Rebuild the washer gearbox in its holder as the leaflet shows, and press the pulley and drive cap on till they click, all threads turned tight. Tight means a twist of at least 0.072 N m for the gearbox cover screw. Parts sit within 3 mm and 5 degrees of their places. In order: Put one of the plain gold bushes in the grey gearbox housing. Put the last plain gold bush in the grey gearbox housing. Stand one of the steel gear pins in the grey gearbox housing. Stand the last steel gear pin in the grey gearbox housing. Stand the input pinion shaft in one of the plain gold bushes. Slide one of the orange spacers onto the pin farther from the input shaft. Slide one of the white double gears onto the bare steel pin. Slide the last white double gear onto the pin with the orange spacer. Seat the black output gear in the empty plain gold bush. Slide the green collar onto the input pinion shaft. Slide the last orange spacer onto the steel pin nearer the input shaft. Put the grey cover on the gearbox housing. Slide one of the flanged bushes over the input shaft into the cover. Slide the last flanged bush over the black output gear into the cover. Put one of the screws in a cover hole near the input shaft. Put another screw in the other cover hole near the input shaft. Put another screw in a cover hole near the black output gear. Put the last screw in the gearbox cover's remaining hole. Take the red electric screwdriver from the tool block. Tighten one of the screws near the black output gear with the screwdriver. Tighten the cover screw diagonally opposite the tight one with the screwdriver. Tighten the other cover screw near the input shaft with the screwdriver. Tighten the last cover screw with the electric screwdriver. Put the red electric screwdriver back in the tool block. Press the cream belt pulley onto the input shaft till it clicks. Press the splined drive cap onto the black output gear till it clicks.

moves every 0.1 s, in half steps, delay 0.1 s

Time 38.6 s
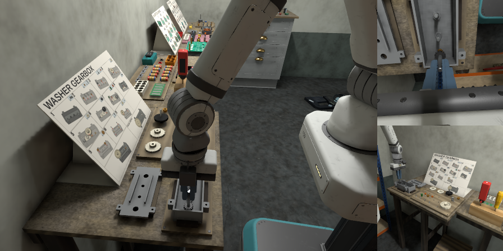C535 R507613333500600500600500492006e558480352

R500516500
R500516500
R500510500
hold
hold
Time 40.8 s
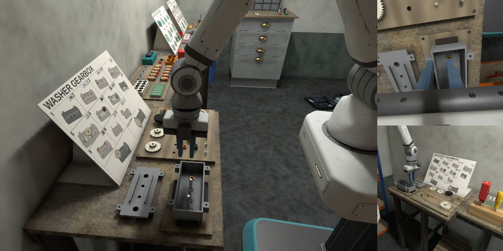C535 R504611372501600499599499486024e558477374

R494526609
R493534603503504501500
R495544589503504501500
R498548558
R499544526
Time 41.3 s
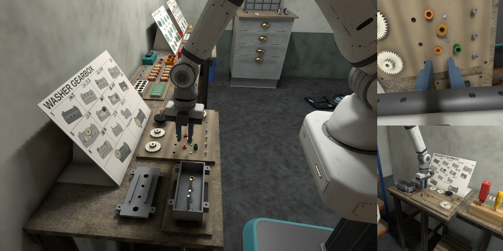C535 R503622397501600500598499483024e551484387

R498526507
hold
R500500500
hold
hold
R502506499
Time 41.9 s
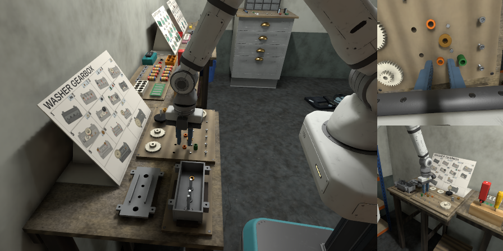C535 R503625397500600500599500483024e549486388

R502514499
R500518500
R498514501
R500510500
hold
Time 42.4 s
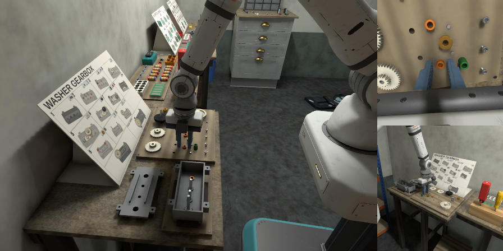C535 R503628397500600500599500483024e547489389

hold
R500500500500502500485
hold
R500500500500500500500
hold
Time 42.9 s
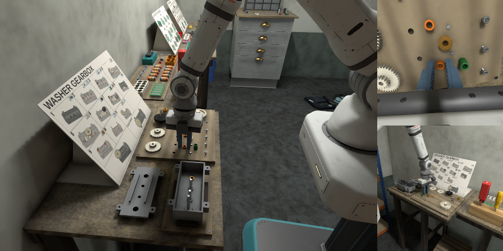C535 R503628397500600500598500482014e547489389

R500500500500500500494
hold
hold
R502500499500500500504
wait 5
R500480500
R502460493
R504446464500498500500
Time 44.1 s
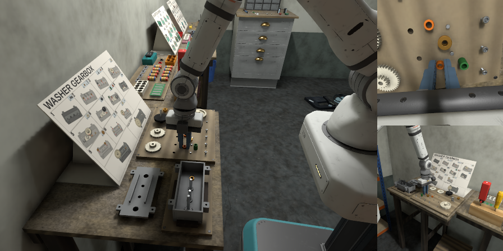C535 R503626397500600500598500482013e549486388

R507446433500496500500
R509462409500494500500
R512478400500492500500
R512488395499492498500
R513488393497494499500
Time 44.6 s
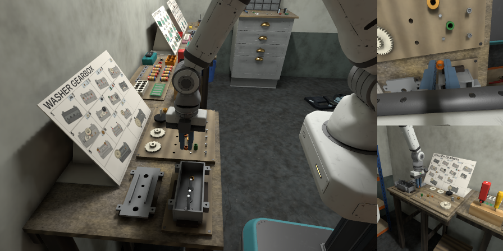C535 R505616377500600501599500487013e555479374

R513488393498494501500
R512490401498494501500
R509500426
R504508454499498498500
R501508480
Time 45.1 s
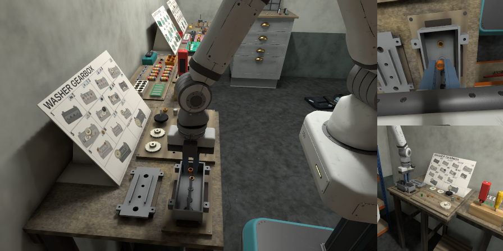C535 R508615353500600501600500491013e557478362

R500504494500498500500
hold
hold
R500502500
R501504502
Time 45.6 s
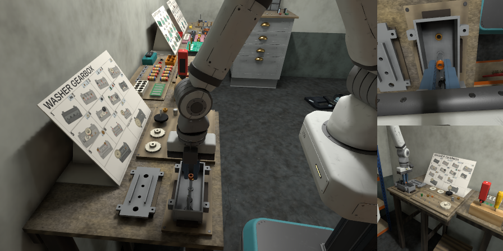C535 R508616352501600501600499492013e557479361

R501508502
R500512500
R500520500
R500526500
R500530500
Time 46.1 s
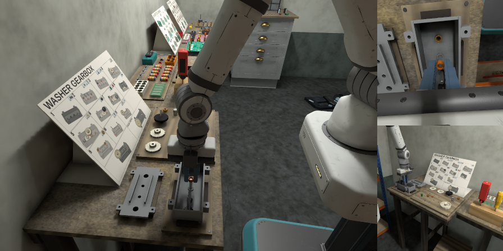C535 R508621352501600501600499492013e554481361

R500532500
R500526500
R500518500
R500508500
hold
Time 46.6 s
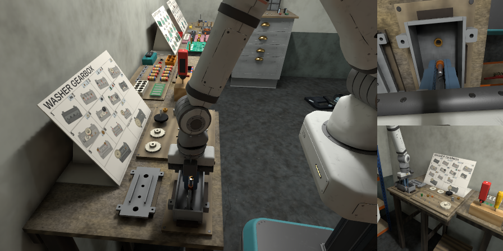C535 R508626352501600501600499492013e550485360

hold
R500500500500500500510
R500500500500500500509
hold
hold
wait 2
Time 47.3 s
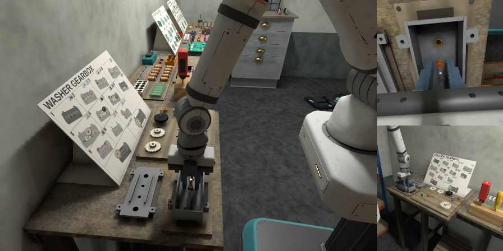C535 R508626352501600501600499492022e550485360

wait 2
R502480499
R501458502
R495432508498498501500
R488420519500494500503
R469438543500486500500
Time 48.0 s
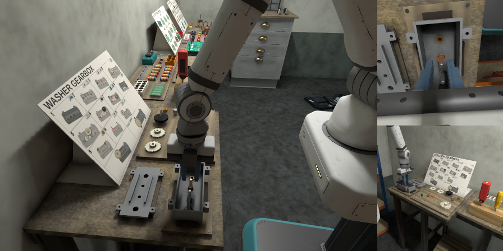C535 R507613354500600500600500494022e557478363

R452470567500478500504
R441498582500474500500
R438508585500474500500
R440512586502474499500
R440512586502472499504
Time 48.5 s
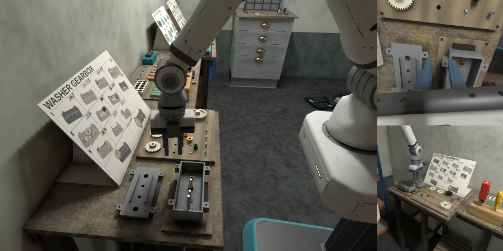C535 R492611373501600500599499516026e552482374

R440514586500472500500
R440514584501474502500
R444526579501476502500
R452538567501478502500
R471544543500486500500
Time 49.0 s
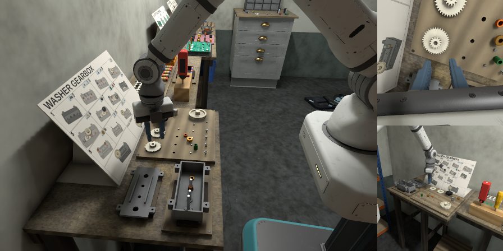C535 R477617394501600499592500539030e542493385

R487538518502494499503
R497522503
R499508498501500502500
R500500500
hold
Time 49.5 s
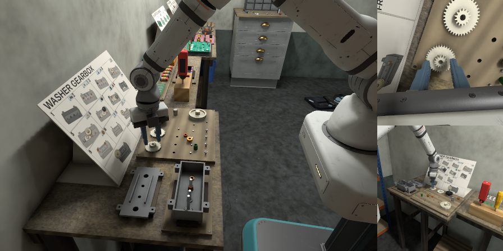C535 R476622396500600500591500541033e539497387

hold
hold
R502508499
R502516499
R500520500
R500518500
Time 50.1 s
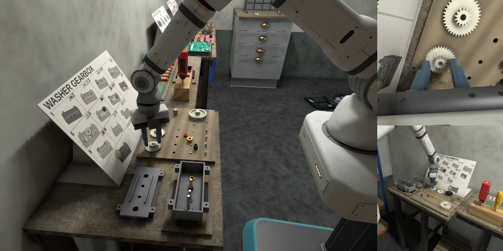C535 R476625396500600500591500541033e538499387

R500512500
hold
hold
R500500500500500500481
hold
hold
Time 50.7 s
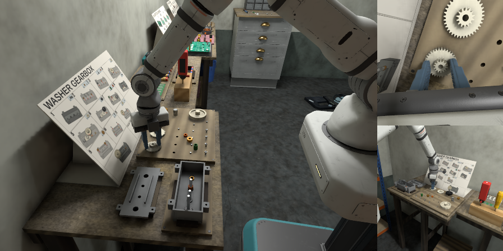C535 R475627396500600500591500541025e538500387

R502500499
hold
hold
hold
R500500500500500500493
R500500500500500500504
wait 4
R500482500
R504462494500502500500
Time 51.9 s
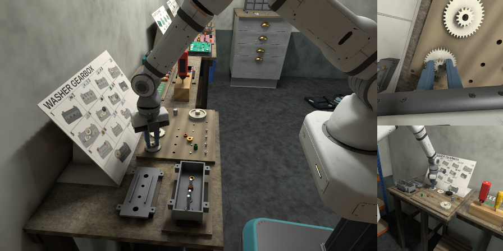C535 R476626396501600500591499541019e538499387

R516446475500508500500
R531446450500514500500
R541460427500518500500
R548478416500522500500
R550486411499522498500
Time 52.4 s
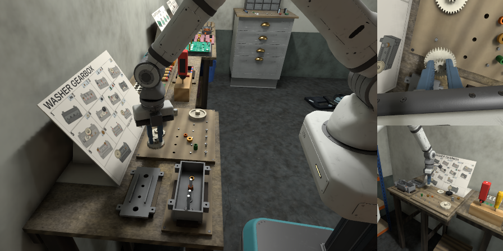C535 R483615385500600500595500531019e546488379

R550488411499522498500
R552488410500524500500
R553488412498524501500
R553486412497524499500
R551488413499522498500
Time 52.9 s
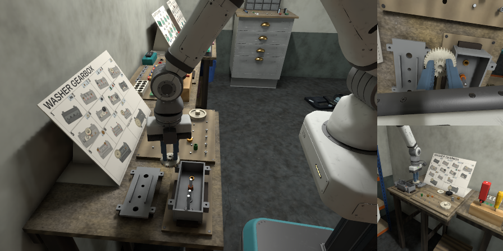C535 R498612359500600500600500508019e554480366

R549490414500522500500
R547494419500520500500
R532508443498514501500
R517522470497508499500
R505518490
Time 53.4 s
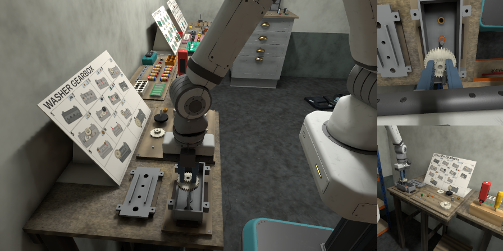C535 R507612343500600501600500493019e558478357

R501506497
hold
hold
R501502502
R501506502
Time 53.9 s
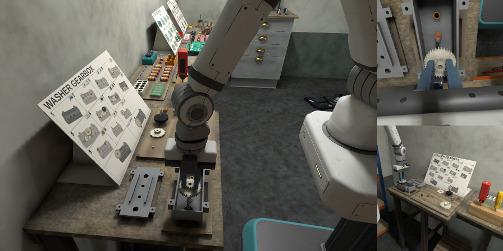C535 R508614342501600500600499493019e558479357

R501508502
R500508500
R500508500
R500506500
R500504500
